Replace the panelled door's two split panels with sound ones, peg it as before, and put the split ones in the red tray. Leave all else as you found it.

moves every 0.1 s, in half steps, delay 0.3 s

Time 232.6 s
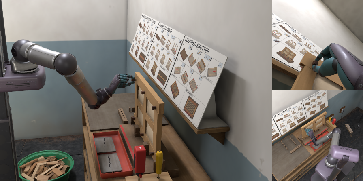C521 R498636662597502523502400501001t516536624i517559625m507545563r490543556l478542550e423596595

hold
hold
hold
hold
Rt501507498i500492498
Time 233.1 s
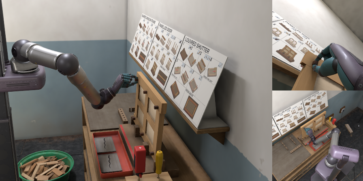C521 R501636662597502522502400501001t516536624i517559625m507545563r490543556l478542550e424597597

Rt500503499i500497499
Rt500499500i500501500
Rt500497500i500503500
Rt500495500i500505500
Rt500481500i500517500m500498503r500498504l500498504
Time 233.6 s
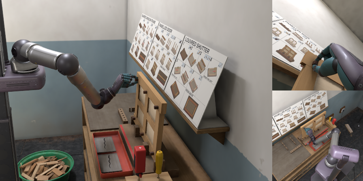C521 R501636662597502522502400501002t516535624i516560625m507545563r490543556l478542550e424597597

Rt500476499i500517500m500499504r500499503l500499503
Rt499477499i499512500m500498508r500498506l501498505
Rt499485499m500499507r500500504l501499503
Rm500500506r500500504
Rt500498500r500500502l500500502
